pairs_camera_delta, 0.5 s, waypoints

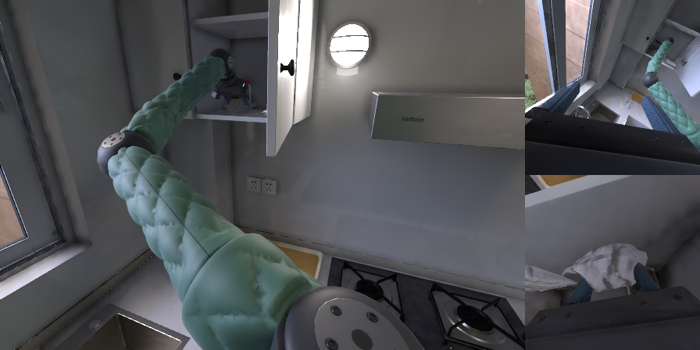R -100 -298 1029, 23 49 84, -93 -13 33, 62. L -625 -62 37, 0 -6 100, 99 -11 -1, 110. Camera 866, 1 -94 -34

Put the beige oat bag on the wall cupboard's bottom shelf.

R: position x=+0 y=+10 z=+4 rotation rx=+0.0 ry=-0.2 rz=-0.2 grip=-5 | L: position x=+0 y=+0 z=+0 rotation rx=+0.1 ry=+0.0 rz=+0.0
